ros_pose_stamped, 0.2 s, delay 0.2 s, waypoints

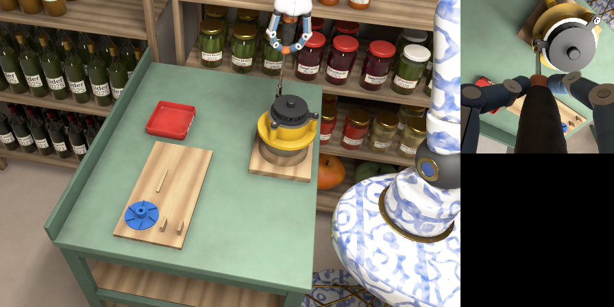R 397 -297 323, 1 2 -100, -14 99 2, 19, tips 0 -15 146, 16 10 146, -15 9 147. Base. Camera 386 595 879, 10 -67 -73, -98 -18 3
pose: {position: {x: 0.3972, y: -0.2972, z: 0.3234}, orientation: {x: -0.072, y: 0.997, z: 0.011, w: 0.007}}
gripper: {position: 0.0187}
thumb: {thumb_x: 0.0000, thumb_y: -0.0154, thumb_z: 0.1458}
index: {index_x: 0.0163, index_y: 0.0096, index_z: 0.1460}
middle: {middle_x: -0.0154, middle_y: 0.0087, middle_z: 0.1465}
base: {forward: 0.0000, left: 0.0000, turn_left: 0.000}

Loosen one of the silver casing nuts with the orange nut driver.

pose: {position: {x: 0.3965, y: -0.2967, z: 0.3287}, orientation: {x: 0.300, y: 0.954, z: 0.008, w: 0.010}}
gripper: {position: 0.0036}
thumb: {thumb_x: 0.0010, thumb_y: -0.0039, thumb_z: 0.1403}
index: {index_x: -0.0103, index_y: -0.0008, index_z: 0.1292}
middle: {middle_x: 0.0116, middle_y: 0.0007, middle_z: 0.1306}
base: {forward: -0.0002, left: 0.0002, turn_left: 0.000}
